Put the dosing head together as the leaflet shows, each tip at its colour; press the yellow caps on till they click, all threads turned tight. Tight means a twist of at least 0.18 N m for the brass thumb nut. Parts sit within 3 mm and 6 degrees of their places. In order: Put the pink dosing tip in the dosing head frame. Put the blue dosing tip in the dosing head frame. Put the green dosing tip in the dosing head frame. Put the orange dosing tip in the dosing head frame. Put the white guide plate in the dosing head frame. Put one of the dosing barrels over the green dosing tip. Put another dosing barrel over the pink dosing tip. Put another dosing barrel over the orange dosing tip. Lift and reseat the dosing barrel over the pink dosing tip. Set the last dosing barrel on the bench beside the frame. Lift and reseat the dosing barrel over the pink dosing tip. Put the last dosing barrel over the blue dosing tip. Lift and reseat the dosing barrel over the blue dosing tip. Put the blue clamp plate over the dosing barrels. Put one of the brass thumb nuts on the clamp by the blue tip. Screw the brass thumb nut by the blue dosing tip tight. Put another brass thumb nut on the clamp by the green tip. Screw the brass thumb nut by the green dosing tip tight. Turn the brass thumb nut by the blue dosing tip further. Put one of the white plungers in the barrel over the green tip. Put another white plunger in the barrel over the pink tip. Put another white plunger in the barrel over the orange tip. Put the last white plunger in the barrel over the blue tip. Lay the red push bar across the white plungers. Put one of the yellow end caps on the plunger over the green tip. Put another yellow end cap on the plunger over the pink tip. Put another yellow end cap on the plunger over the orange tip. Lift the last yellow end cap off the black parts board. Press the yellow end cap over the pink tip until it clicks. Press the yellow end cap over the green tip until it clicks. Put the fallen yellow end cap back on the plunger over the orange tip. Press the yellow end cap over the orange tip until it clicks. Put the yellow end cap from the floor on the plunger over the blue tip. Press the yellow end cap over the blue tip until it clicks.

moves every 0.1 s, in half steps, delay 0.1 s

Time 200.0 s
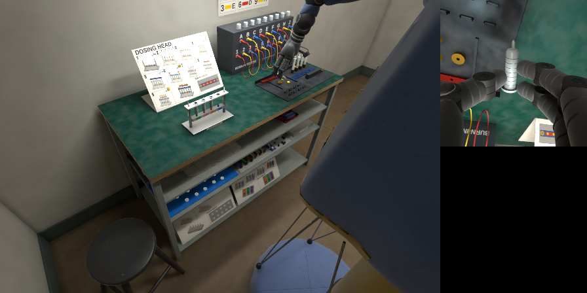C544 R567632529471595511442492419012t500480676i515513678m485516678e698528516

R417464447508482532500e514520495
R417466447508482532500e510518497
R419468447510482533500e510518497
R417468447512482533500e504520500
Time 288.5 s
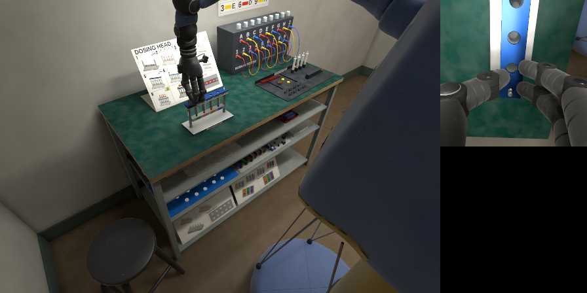C544 R469626459501600498562498421009t500484677i515515679m485515679e562503502

R502498498500498500500e498498498
R506498496500504500500
R506498494500500500500
R502498492500496500500
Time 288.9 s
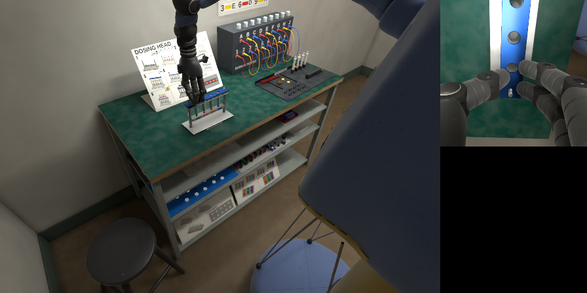C544 R469626459501600498562498421009t500483677i515515679m485515679e563503502

R498498498500500498500
R496498504500504498500
R498498502500502500500
R500498496502498500500
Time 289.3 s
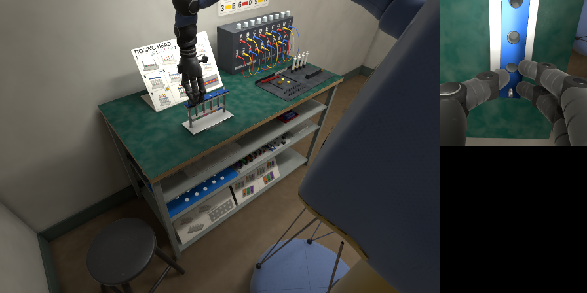C544 R469626460502600498561497421009t500484677i515516679m485516679e562503502

hold
hold
R500496496500500500500
R502496496
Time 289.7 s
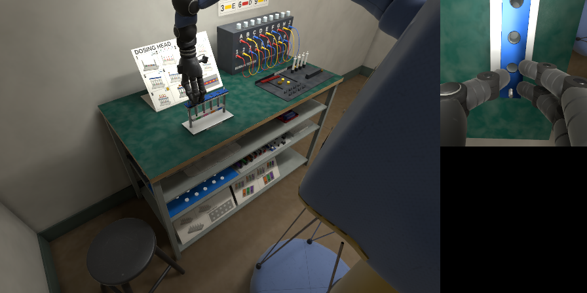C544 R469626460502600499562498422009t500484677i515515679m485515679e562503501

hold
hold
Rt500517492i500486494m500486494
Rt500512494i500491495m500491495
Rt500501498i500500498m500500498
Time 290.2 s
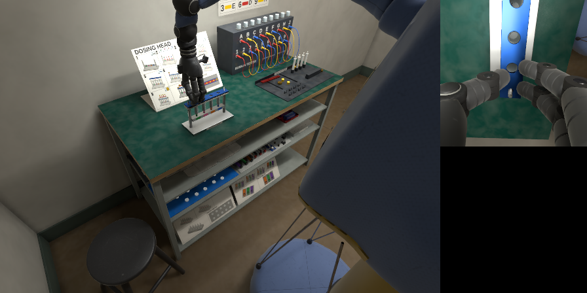C544 R469626459501600498562498422009t500484677i515515679m485515679e562503502

Rt500493499i500506499m500506499
Rt500492500i500508500m500508500
hold
Ri500503501m500503501
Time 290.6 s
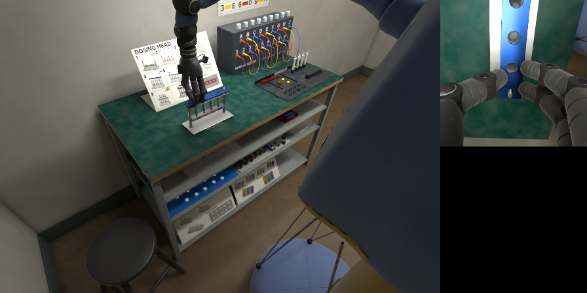C544 R469626459502600499562498422021t500477676i515521678m485521678e562503502

Rt500499500
hold
R500488498
R500478498
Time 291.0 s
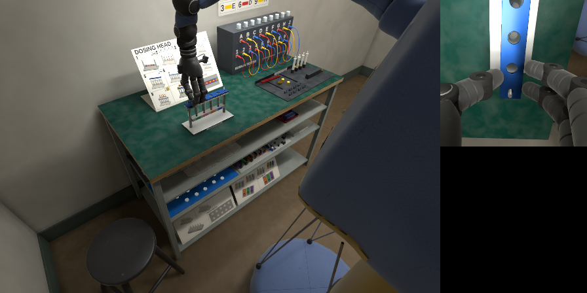C544 R469625460502600499562498422024t500476676i515523678m485523678e562502502

R500474496
R500476496
R498484498
hold
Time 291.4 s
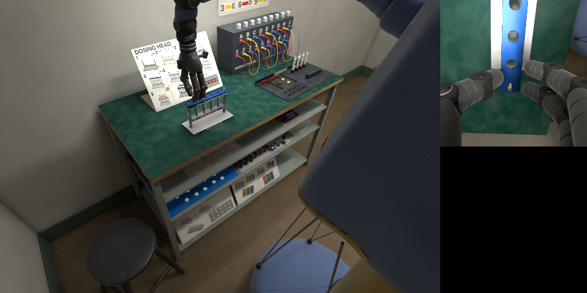C544 R469621459502600499562498422024t500476676i515523678m485523678e563500501

hold
hold
Rt500497502i500503501m500503501
Rt500481506i500519505m500519505
Rt500460507i500540505m500540505
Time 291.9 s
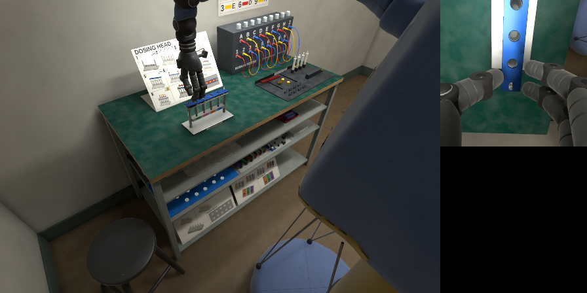C544 R469621460502600499562498422028t500474678i515524679m485524679e563500501

Rt500443500i500558500m500558500
Rt500450494i500546496m500546496
Ri500531494m500531494
hold
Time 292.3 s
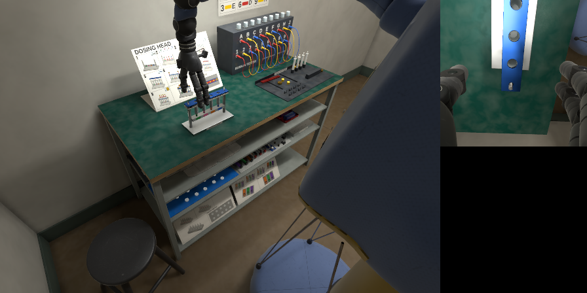C544 R469621460502600499562498422145t500414679i515582681m485581681e563500501

Ri500506498m500506498
Rt500499499
R508494502t500509499i500492499m500492499
R521488511t500512500i500488500m500488500
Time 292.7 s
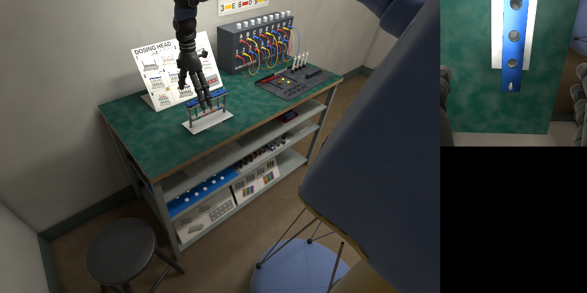C544 R469621460502600499562498422152t500408677i515590679m485590679e564500501

R541486528500498500500t500512500i500490499m500490499
R562492545t500509500i500490499m500490499e564492536
R577498556500498500500t500507500i500490500m500489500e578494540
R583500559500496500500t500506500i500489500m500488500e586500543
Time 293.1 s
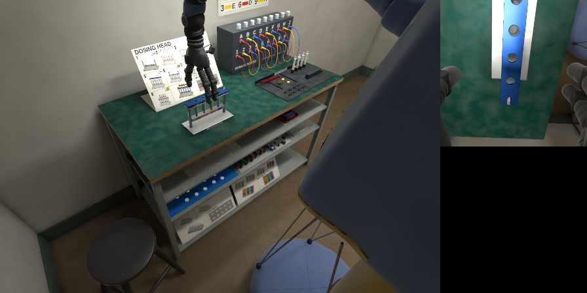C544 R480619468501600499563498422129t500423677i515575678m485575678e577497508

R585502561t500506500i500488500m500488500e588504541
R583504561500498498500t500506500i500489500m500489500e586506537
R583506561500496498500t500507500i500489500m500488500e590508535
R585506561500496500500t500508500i500488500m500488500e592510531
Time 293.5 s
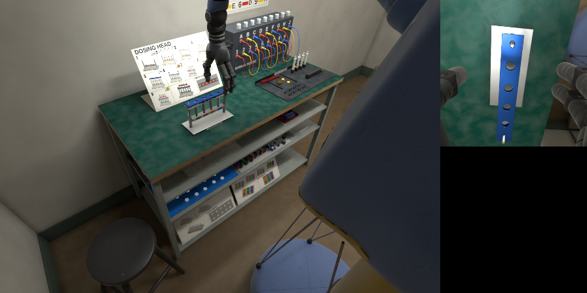C544 R499620482501600498565498424107t500431677i515561678m485560678e598498517

R587506561500496500500t500509500i500488500m500488500e595508527
R585506561t500509499i500488496m500488494e589508521
R583508561502496498500t500509499i500488490m500488489
R583508563502496498500t500509499i500487484m500487483
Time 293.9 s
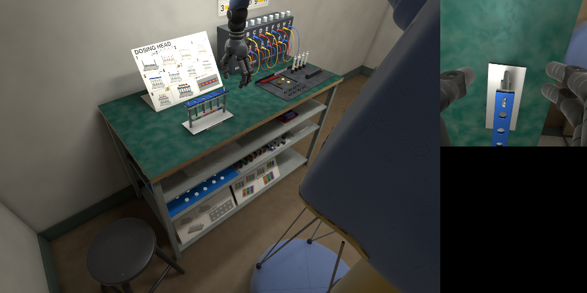C544 R518623497500600498567498426081t500441677i515546676m485544675e619499522

R585508561500496498500t500509500i500488486m500489487
R585508561500496500500t500512493i500489492m500489493e594514509
R585508563502496500500t500512488i500490497m500491498e592512505
R585508561502494500500t500512484i500494499m500495500e588518503
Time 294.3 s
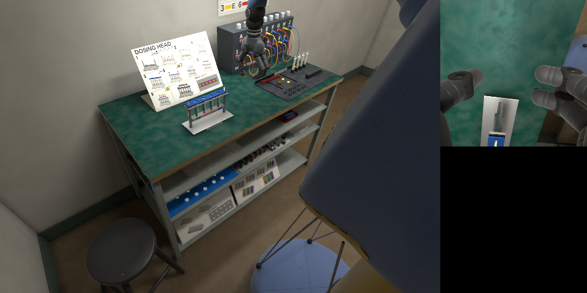C544 R537625511500600499570499428053t500455673i515531661m485530660e641502524

R583508561t500512489i500496500m500497500e586522501
R583508561500496498500t500509494i500498500e584524499
R585510561500494498500t500507498e582524494
R585510563t500505500m500499500e581524492
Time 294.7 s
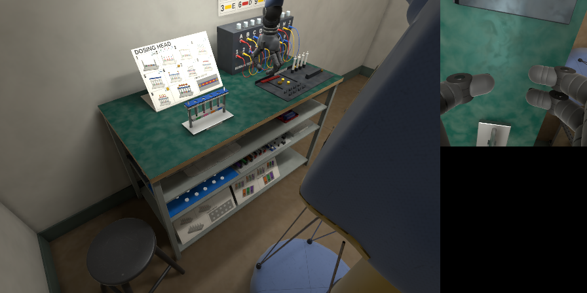C544 R556628525500600498573499431034t500469659i515525660m485526660e661507523

R583508561502496500500t500496502i500497499m500497499e579524490
R583510561502494500500t500503500i500500499m500499500e575524488
R583510561e573526486
R583510561502496498500i500501500m500501500e567528486
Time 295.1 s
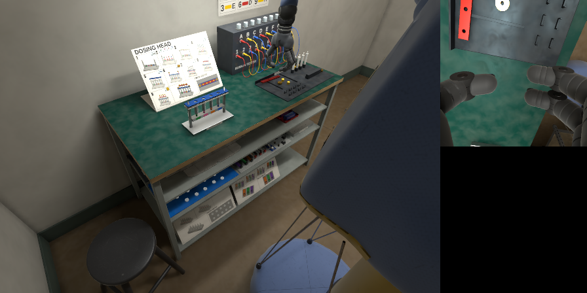C544 R575631540500600498575499434031t500471659i515524660m485524660e678512520

R583510561502496498500e563528485
R585512561502496498500e559528485
R585510563502496500500e557526483
R583510563502496500500
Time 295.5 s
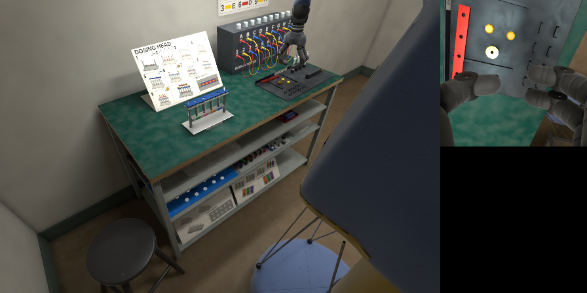C544 R594634554500600499577499437028t500474659i515525660m485525660e692518517

R583512561502496498500
R583512561502496498500
R583512561502496500500e535522486
R581512561502496500500
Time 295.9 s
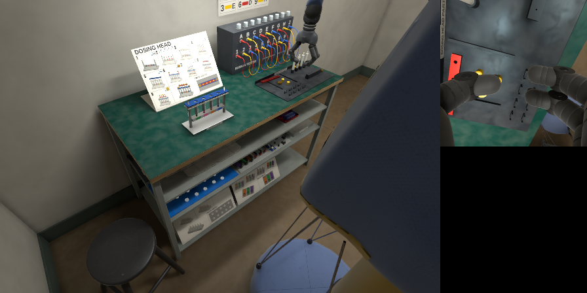C544 R613637569500600499579500439028t500474659i515525660m485525660e703524513

R581512561502496498500e527536491
R585514561502496498500e522536493
R585516563e518524493
R583514561502498500500e512514495
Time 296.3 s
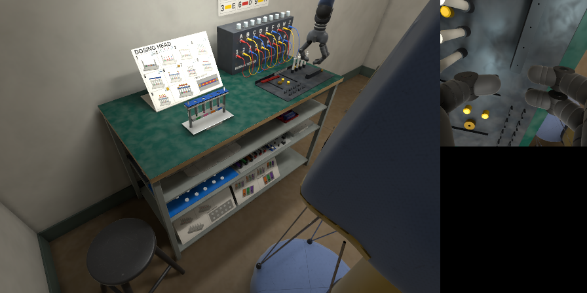C544 R631641583500600499581500441028t500474659i515525660m485525660e709530510

R579516558502496498500e504520500
R575518558e498524504
R560522545502498498500
R537522526
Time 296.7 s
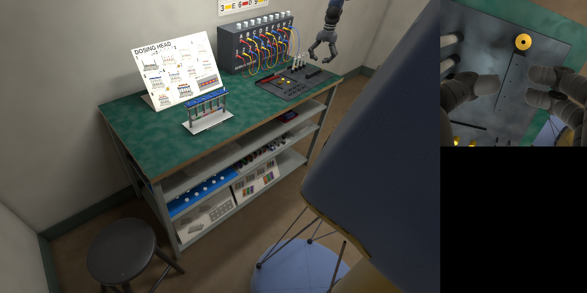C544 R649646596500600499582500443028t500474659i515525660m485525660e710534510

R516514509
R504504502
R498498498502500500500
R498496496
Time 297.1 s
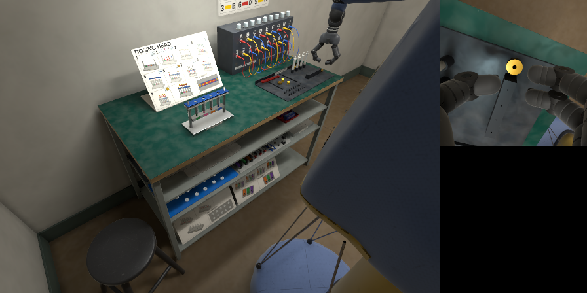C544 R653649599500600500583500444028t500474659i515525660m485525660e709535510

hold
hold
hold
R498494498
hold
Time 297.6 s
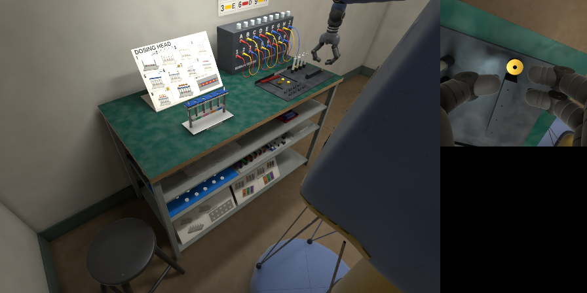C544 R652649599500600500583500444028t500474659i515525660m485525660e710535510

R498496496
hold
hold
R502528498
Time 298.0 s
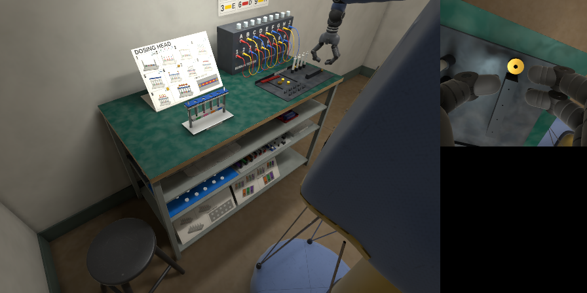C544 R652649599500600500583500444028t500474659i515525660m485525660e710535510

R502560500
R502558500
R500534500e487520509
R500518496e496518504
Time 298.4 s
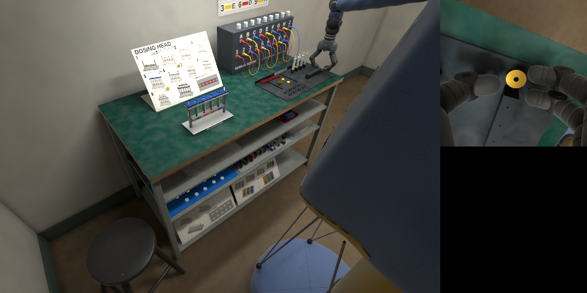C544 R652661600500600499583499444028t500474659i515525660m485525660e707538512

R500510496
hold
hold
R500498496
hold
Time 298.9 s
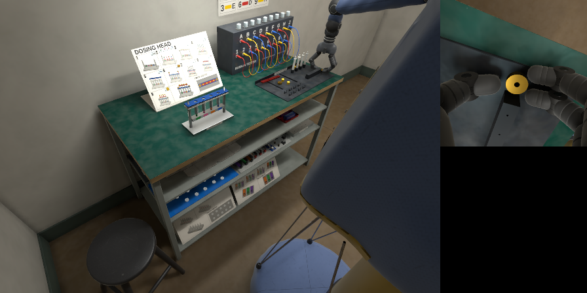C544 R652663600500600500583500444028t500474659i515525660m485525660e707539512

R500496496
hold
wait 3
Rt500504500i500495500m500495500
hold
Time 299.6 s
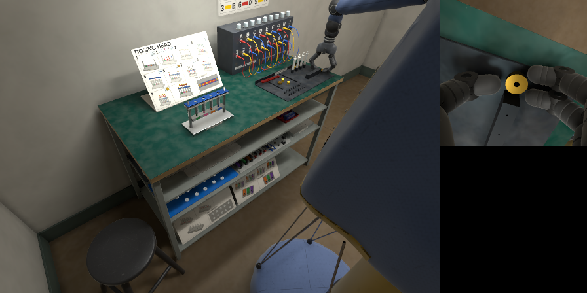C544 R652663600500600500583500444027t500474659i515524660m485524660e707539512

Rt500504500
Rt500503500i500495500m500495500
R500494496t500503500i500495500m500495500
Rt500498500i500501500m500495500
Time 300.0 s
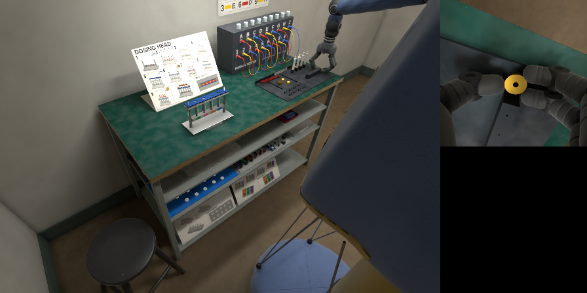C544 R652663600500600500583500444018t500478659i515519660m485518660e707539512

Rt500500499i500500499m500500499
Rt500503498i500499499m500500499
Rt500504498i500497499
R500496498
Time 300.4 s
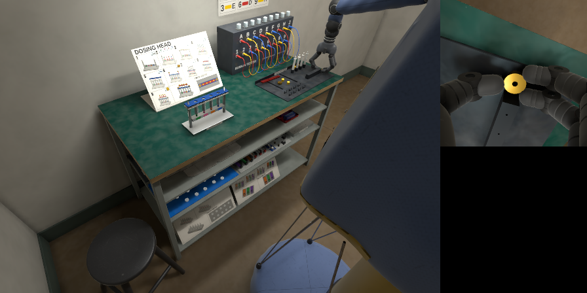C544 R652663599500600500583500444017t500478658i515519660m485518660e708539512

R500492498m500499499
R500484496
R496468494500498500500t500503499i500496499m500498499
R487450487500492500500
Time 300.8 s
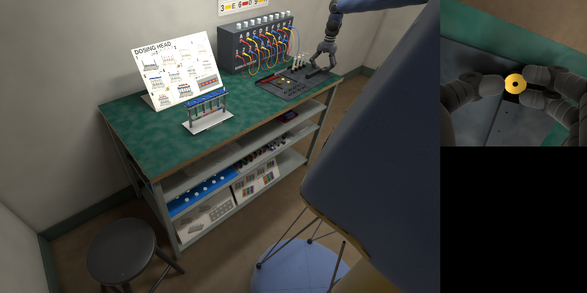C544 R652660599500600500583500444017t500479658i515519660m485518659e708539511

R467438474500486500500m500498500
R446438457500480500500
R429446444500474500500t500504498i500496498m500497499
R421454438500470500500e486482507
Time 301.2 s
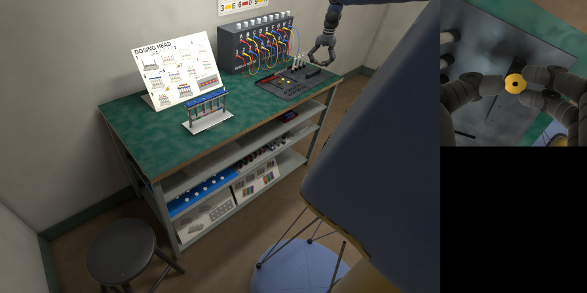C544 R641647591500600501590501457016t500479658i515518660m485517660e711536510

R421460438498468500500
R419464436498468500500t500505498i500495498
R419470436498468500500
R419472436498464500500e467478516
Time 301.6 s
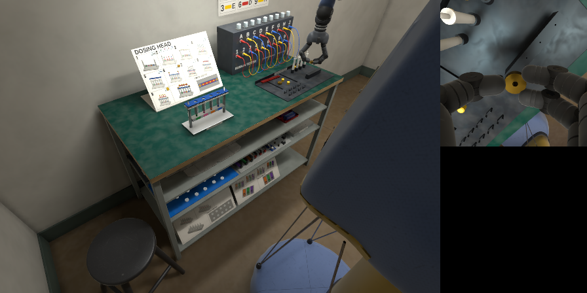C544 R624640577500600501598500481015t500479658i515518660m485517659e707533512

R415474435498462502500
R416474433498462502500
R418476433498460500500
R417476435498460500500e455476520
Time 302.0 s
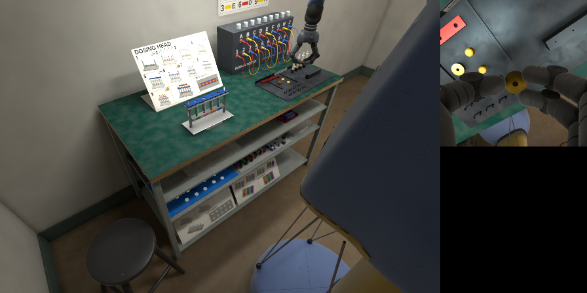C544 R605635564500600501599500510015t500479658i515518660m485517659e699528515

R415478435498458502500e449472519
R416478433498458502500
R418478433500458500500
R418480433500458500500
